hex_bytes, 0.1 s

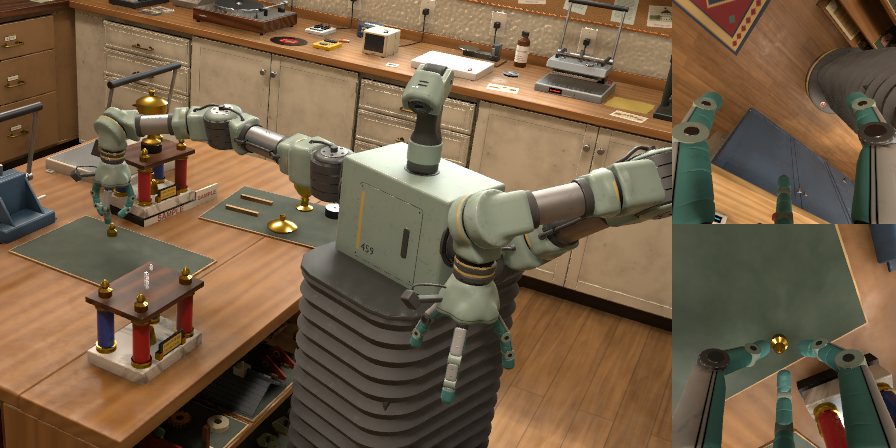R -487 952 2044, -6 100 4, 0 -4 100, 38, tips 0 -27 147, 23 13 147, -23 14 147. L 248 717 1110, 0 100 0, -69 0 73, 142, tips 0 82 147, 71 -41 147, -71 -41 147. Base. Camera 1019, 4 41 91, 100 -9 0

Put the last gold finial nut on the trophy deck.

7FC7F87FE8097F57FFBAE800800800800800800800800800800800800800800800000800800800800800800800800800800800800
